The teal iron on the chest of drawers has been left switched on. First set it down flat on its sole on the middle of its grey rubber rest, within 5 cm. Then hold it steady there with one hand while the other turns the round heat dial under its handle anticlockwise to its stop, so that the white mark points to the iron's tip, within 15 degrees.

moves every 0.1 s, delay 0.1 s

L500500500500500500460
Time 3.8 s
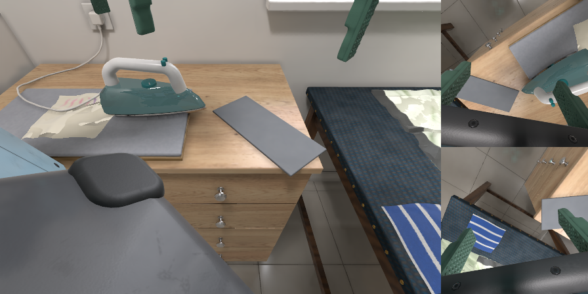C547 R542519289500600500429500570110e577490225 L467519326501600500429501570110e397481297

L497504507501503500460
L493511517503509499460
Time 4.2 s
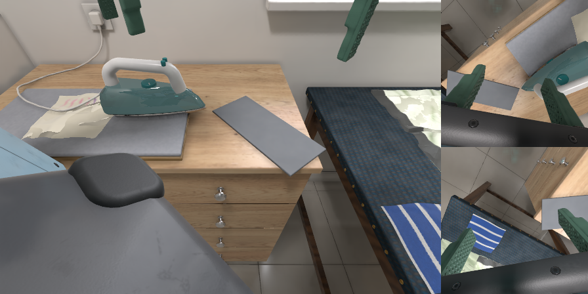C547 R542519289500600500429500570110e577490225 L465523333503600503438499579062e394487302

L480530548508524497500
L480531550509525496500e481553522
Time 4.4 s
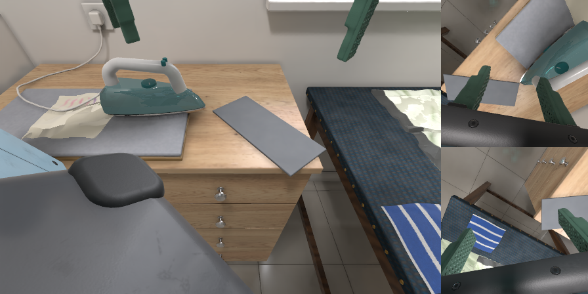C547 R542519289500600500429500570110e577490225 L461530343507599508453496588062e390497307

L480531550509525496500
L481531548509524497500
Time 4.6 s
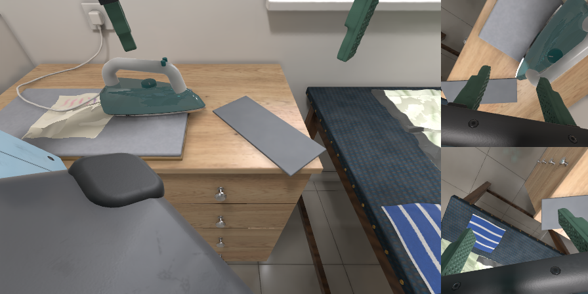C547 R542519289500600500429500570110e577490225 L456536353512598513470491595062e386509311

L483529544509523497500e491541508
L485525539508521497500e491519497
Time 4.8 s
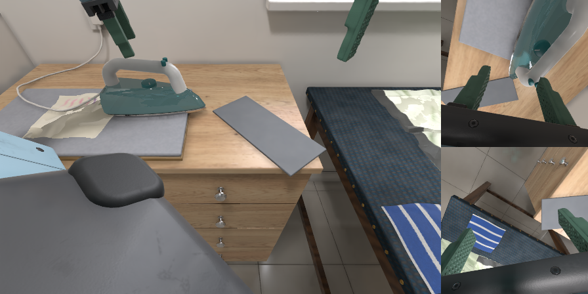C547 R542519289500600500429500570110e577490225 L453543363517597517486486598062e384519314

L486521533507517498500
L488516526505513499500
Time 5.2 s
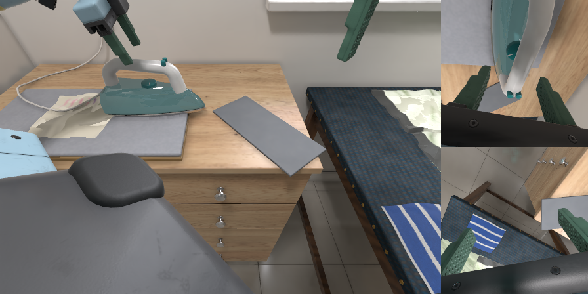C547 R542519289500600500429500570110e577490225 L448550374524595520507478597062e382521312

hold
L500500500
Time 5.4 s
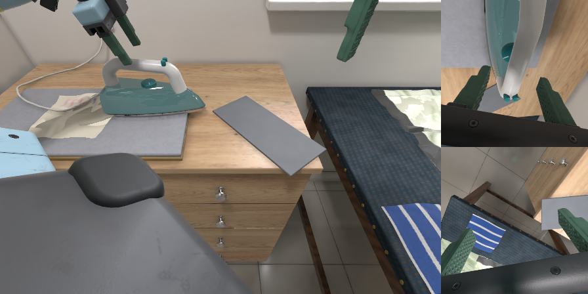C547 R542519289500600500429500570110e577490225 L448550375524595520507477597062e382521312

hold
hold
L503508503
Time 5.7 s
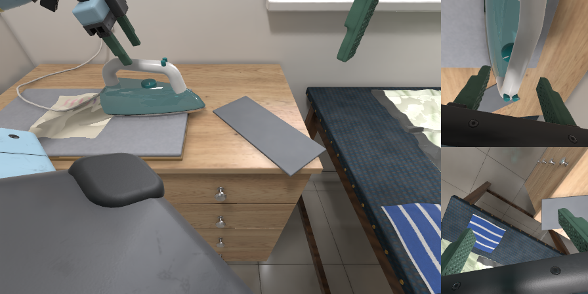C547 R542519289500600500429500570110e577490225 L448550375524595520507477597062e382521312

L506517507
L508524508
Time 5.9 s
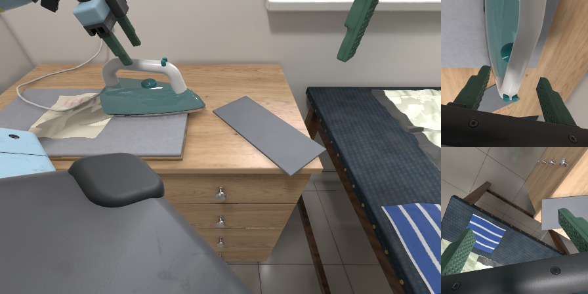C547 R542519289500600500429500570110e577490225 L449552376524595520507477597062e383522313

L508524508
L506520506
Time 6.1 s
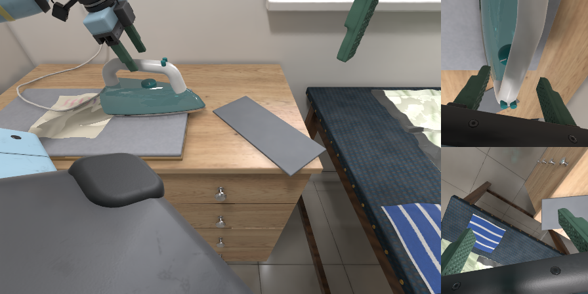C547 R542519289500600500429500570110e577490225 L450558377524595520507478597062e383523314

L504515503
L502508501
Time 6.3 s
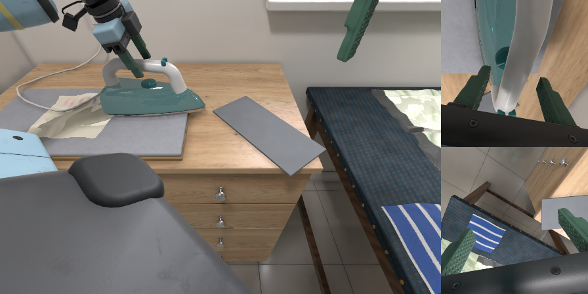C547 R542519289500600500429500570110e577490225 L452562379524595520507477597062e384524315

hold
hold
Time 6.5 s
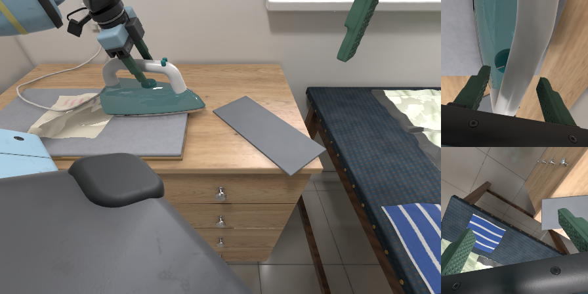C547 R542519289500600500429500570110e577490225 L452563379524595520507477597062e384524315

L500500500500500500460
L500500500500500500460
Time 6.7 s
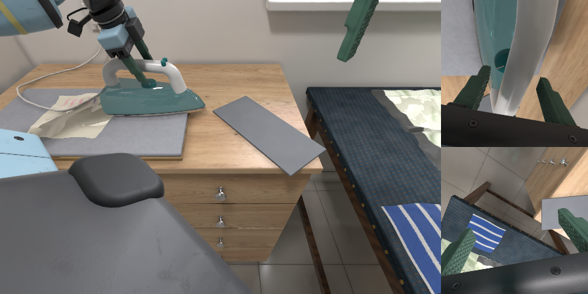C547 R542519289500600500429500570110e577490225 L452563379524595520507477597060e384524315

L500500500500500500460
L500500500500500500460
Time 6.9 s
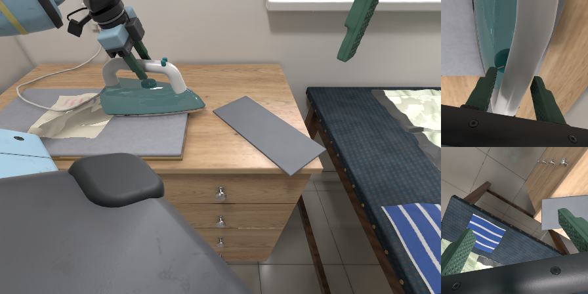C547 R542519289500600500429500570110e577490225 L452563379524595520507477597031e384524315

L500500500500500500469
hold
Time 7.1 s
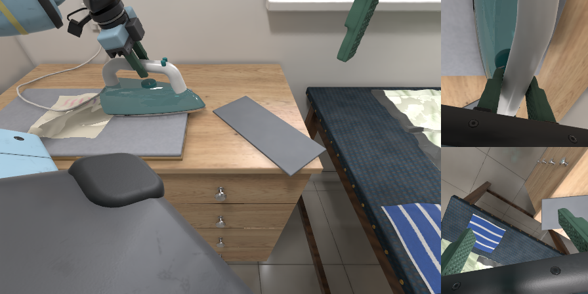C547 R542519289500600500429500570110e577490225 L452563379524595520507477597029e384524315

L500498501
L501488501
L506477500500501500500
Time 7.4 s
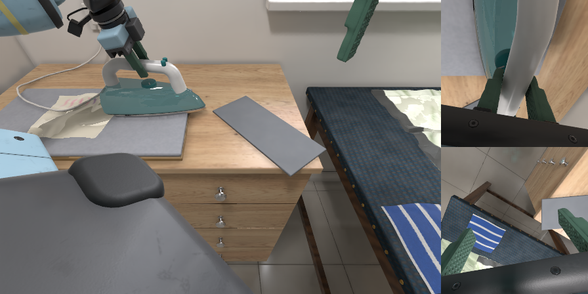C547 R542519289500600499429500570110e577490225 L452562379523595520507478597029e384524315

L522471496501506499500
L538470490500512499500e536550538
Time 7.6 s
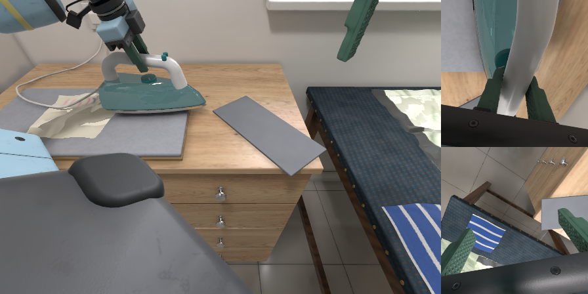C547 R542519289500600499429500570110e577490225 L456557378524595519511478597029e388529319

L549480488500515499500e549552541
L556490489500517498500e550535533
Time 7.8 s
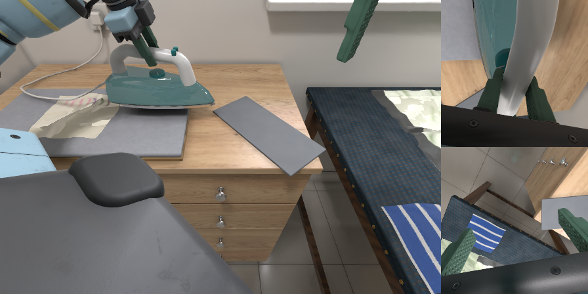C547 R542520289500600500429500570110e577490225 L466553376526595516521478595029e398541328

L557497488501517499500e545516525
L557495487501517499500e539504519
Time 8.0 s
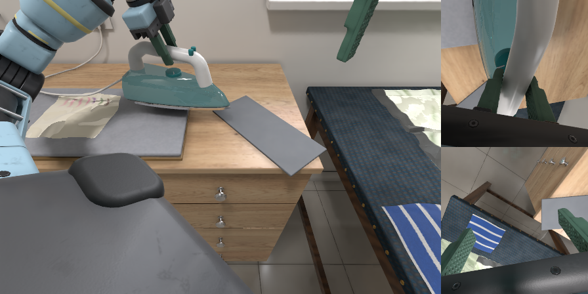C547 R542519289500600499429500570110e577490224 L478553374528595513533478592029e408545334

L556496487500517499500e540499517
L556497488500518499500e541496515
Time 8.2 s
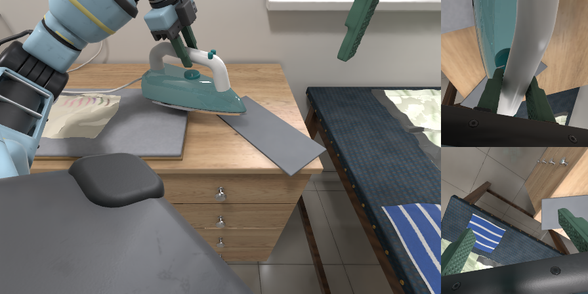C547 R542519289500600500429500570110e577490225 L490553371530595509544478587029e416545338

L555497488500517499500e542495513
L554497488500517500500e541492510
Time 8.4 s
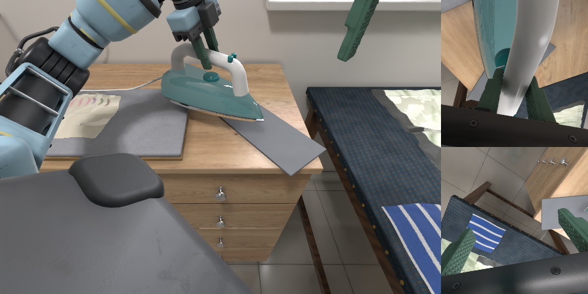C547 R542519289500600499429500570110e577490224 L501554369531595505555478580029e425544340

L554496487500517500500e545493508
L553497488500516499500e545496505
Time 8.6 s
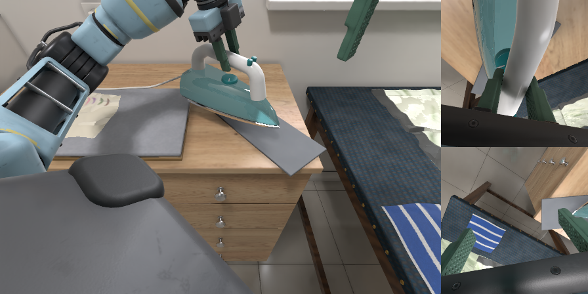C547 R542519289500600499429500570110e577490225 L513554366531595501565478573029e435542342

L547501489500514499500e540500502
L537506491500512499500e532503500
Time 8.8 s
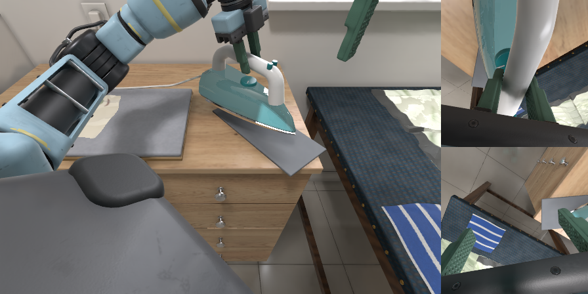C547 R542519289500600499429500570110e577490225 L524555364531595497573478565029e444542343

L522510494500508500500e517504499
L509512497e503505499
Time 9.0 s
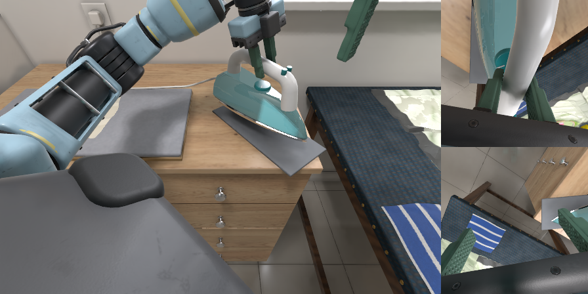C547 R542519289500600499429500570110e577490225 L530558363531595495577478560029e449543343

L501506499
hold
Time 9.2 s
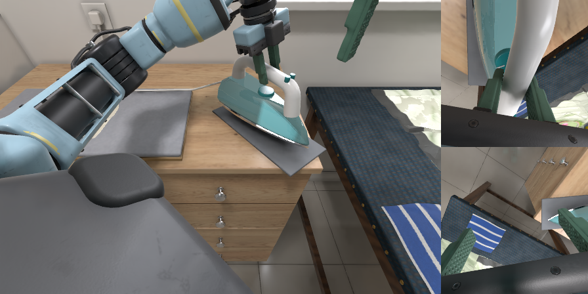C547 R542519289500600499429500570110e577490225 L530561363531595495577478560029e449544343

hold
hold
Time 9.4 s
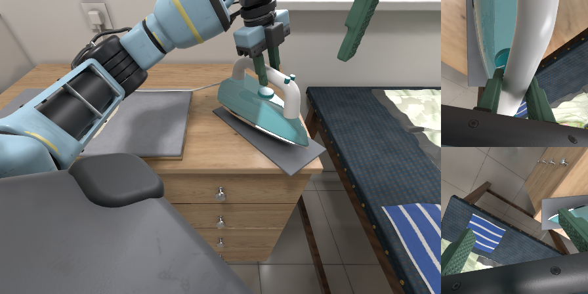C547 R542519289500600499429500570110e577490225 L530561363531595495577478560029e449544343

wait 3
L498495499
hold
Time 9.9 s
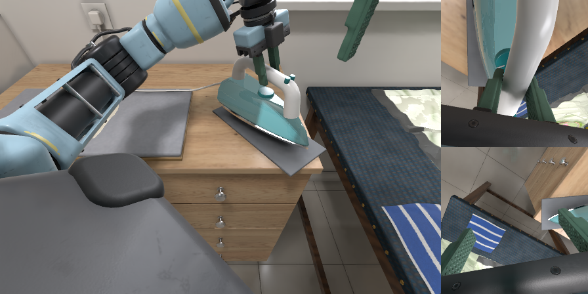C547 R542519289500600499429500570110e577490225 L530561363531595495577478560029e448544343

hold
hold
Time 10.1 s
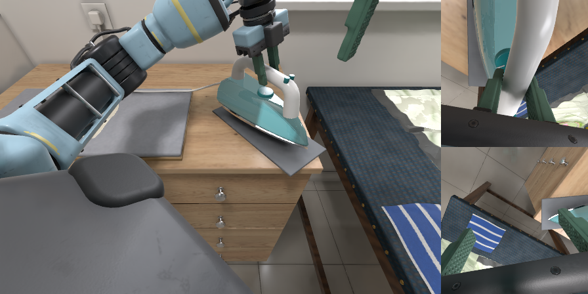C547 R542519289500600499429500570110e577490225 L530561363531595495577478560029e448544343

R500500499500500500460 L500502499
R500500499500500500460 L500508499
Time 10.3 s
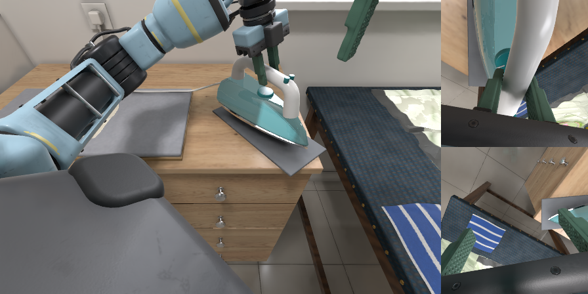C547 R542519289500600499429500570108e577490225 L530561363531595495577478560029e448545343

R500500499500500500460 L499511499
R500499499500500500472 L499508499
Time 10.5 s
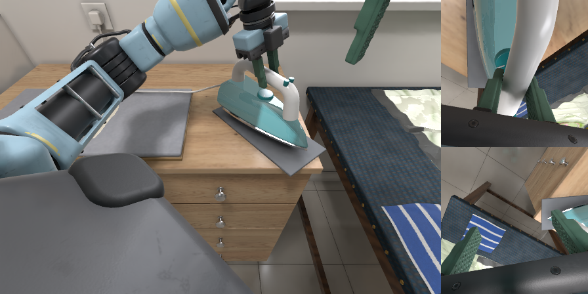C547 R542519289500600499429500570079e577490225 L530564363531595495577478560029e447546343

L499506499
L499506500
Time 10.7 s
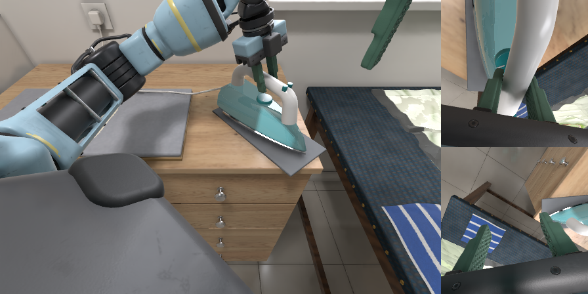C547 R542519289500600499429500570058e577490225 L530566362531595495577478560029e447547343

R499500499 L499503500
hold
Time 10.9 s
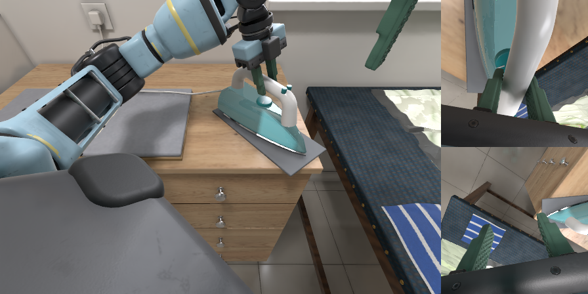C547 R542519289500600499429500570058e577490225 L530567363532595495577477560029e446548343

hold
hold
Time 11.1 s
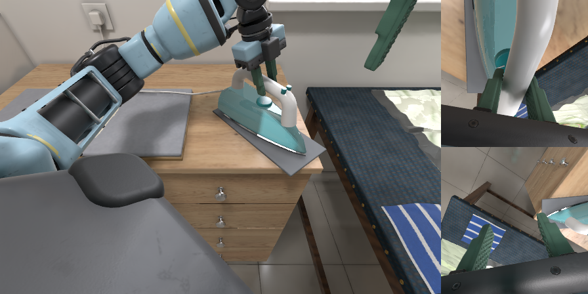C547 R542519289500600499429500570058e577490225 L530567363532595495577477560029e446548343

L500497500500500500500
hold
hold
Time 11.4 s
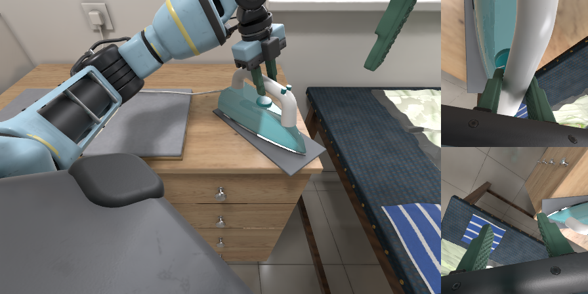C547 R542519289500600499429500570058e577490225 L530567363532595495577477560029e446548343

hold
L499496500
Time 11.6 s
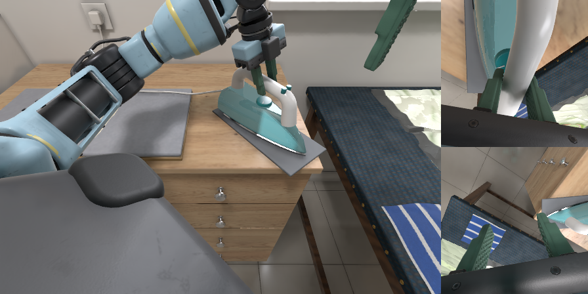C547 R542519289500600499429500570058e577490225 L530567363532595495577477560029e446548343

hold
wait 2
L499496499500500500526
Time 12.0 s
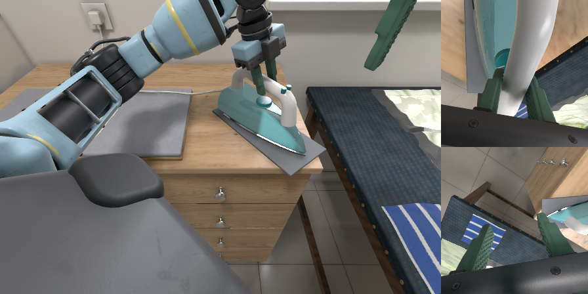C547 R542519289500600499429500570058e577490225 L530567363532595495577477560029e446548343

L500500499
hold
